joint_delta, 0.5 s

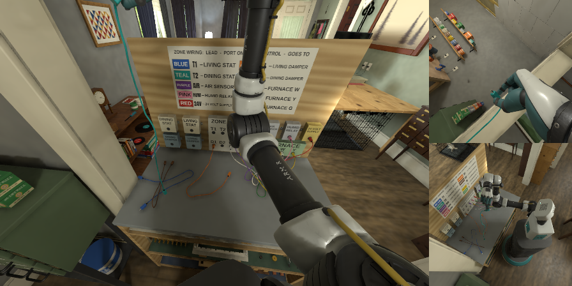R joints 85 13 100 98 -91 -10, 415 -44 1596, 22 75 -62, -14 66 74, 1, tips 16 36 125, 16 59 126, 7 45 63, -10 43 56, -22 42 51. Torso joints 442. Base. Head -25 39. Camera 71 -40 1556, 70 -32 -63, -42 -91 0

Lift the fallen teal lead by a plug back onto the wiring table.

R500500500500500500499t501514495i502488496m500500501r500500500l500500500 B500500500
